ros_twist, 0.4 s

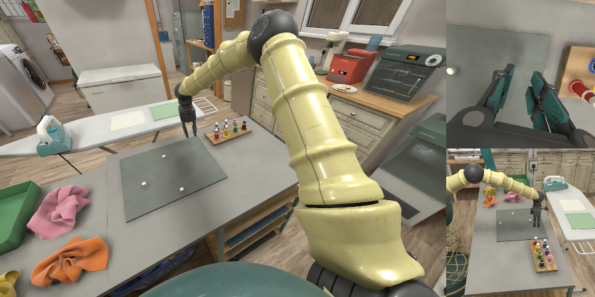R 897 -136 107, 1 0 -100, -5 -100 0, 31. Base. Camera 129 -32 626, 71 -28 -65, -37 -93 0

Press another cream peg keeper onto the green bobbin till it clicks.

twist: {linear: {x: -0.062, y: 0.232, z: -0.051}, angular: {x: 0.00, y: 0.00, z: 0.00}}
gripper: {position: 0.031}
cmd_vel: {linear: {x: 0.000, y: 0.000}, angular: {z: 0.000}}
